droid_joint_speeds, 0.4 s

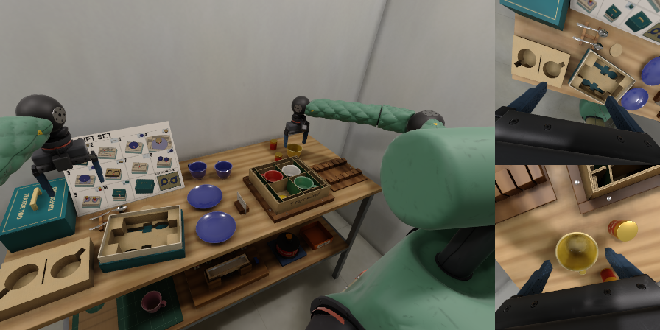R joints 95 56 -99 86 -87 85 41, 863 -455 87, 0 0 -100, 19 98 0, 99. L joints 119 66 -106 101 -77 98 -146, 735 473 295, 0 0 -100, 0 -100 0, 110. Torso joints 565. Base. Camera 46 355 755, 68 -43 -59, -52 -85 2

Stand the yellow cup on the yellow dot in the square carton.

[-0.07, -0.01, -0.01, -0.02, -0.03, -0.07, -0.03, 0.10, 0.00, 0.00, 0.00, 0.00, 0.00, 0.00, 0.00, 0.00, 0.003, 0.000, 0.000, 0.000]
